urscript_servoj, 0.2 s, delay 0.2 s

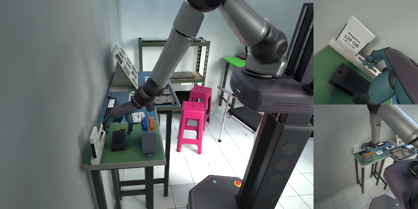R joints -33 63 -27 103 -23 -36 39, 607 141 52, 20 5 -98, 93 30 20, 67, tips 15 6 124, 24 87 126, 7 87 125, -10 40 66, -21 39 59. Torso joints 784. Base. Camera 390 733 502, 9 -88 -47, -99 -11 1
servoj([-0.5807, 1.0963, -0.4679, 1.7953, -0.4018, -0.6231, 0.6738])
rq_move(78)
set_thumb([0.015, 0.006, 0.124])
set_index([0.024, 0.087, 0.126])
set_middle([0.007, 0.087, 0.125])
set_ring([-0.010, 0.040, 0.066])
set_little([-0.021, 0.039, 0.059])
set_torso([0.784])
set_base([0.000, 0.000, 0.0000])

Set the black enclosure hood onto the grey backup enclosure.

servoj([-0.6055, 1.1107, -0.4784, 1.7955, -0.3230, -0.6112, 0.6689])
rq_move(77)
set_ring([-0.010, 0.040, 0.065])
